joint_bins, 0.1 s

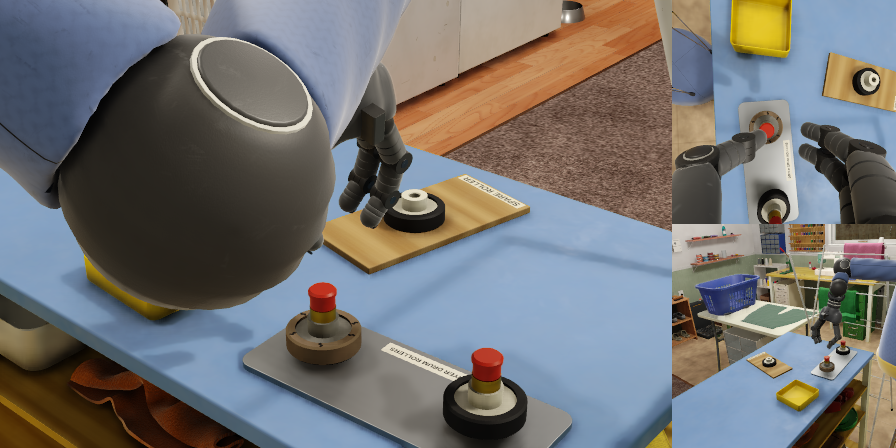R joints 28 52 -36 109 -82 -27 123, 653 -326 157, 15 22 -96, 99 1 16, 42, tips 0 -34 176, 15 31 177, -15 31 177. Torso joints 930. Base. Camera 21 -1044 654, 58 66 -47, 75 -67 -2

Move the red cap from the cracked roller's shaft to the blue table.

139 131 112 128 129 130 130 76 128 129 128 128 130 128 128 130 128 128 128 128 128
